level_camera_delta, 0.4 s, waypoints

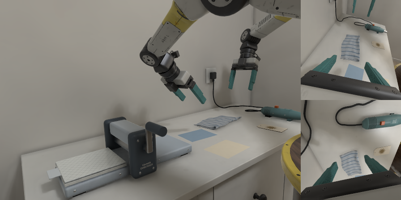R 441 138 1018, -29 93 -24, 64 0 -77, 90. L 160 146 812, 56 71 43, 61 -1 -79, 95. Camera 285, -1 17 98, 100 5 0

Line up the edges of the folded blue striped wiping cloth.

done
